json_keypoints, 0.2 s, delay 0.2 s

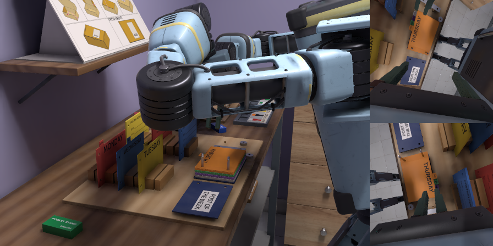R 378 -71 967, 0 38 -93, 100 0 0, 17. L 325 87 1077, -27 -15 -95, -95 -11 29, 110. Base. Camera 73 1080 1357, 31 -90 -31, -95 -32 0
{"right": {"points": [378.1, -116.5, 1078.0, 359.9, -71.2, 966.8, 396.7, -71.1, 967.0]}, "left": {"points": [357.5, 104.7, 1190.6, 263.1, 79.3, 1095.4, 386.3, 94.1, 1057.7]}, "base": [0.0, 0.0, 0.000]}

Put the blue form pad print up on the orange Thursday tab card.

{"right": {"points": [414.0, -236.0, 1072.7, 394.8, -159.2, 980.7, 431.7, -158.8, 980.7]}, "left": {"points": [341.4, 37.8, 1207.3, 269.1, 32.2, 1091.8, 398.4, 36.9, 1083.4]}, "base": [-0.1, 0.0, 0.000]}
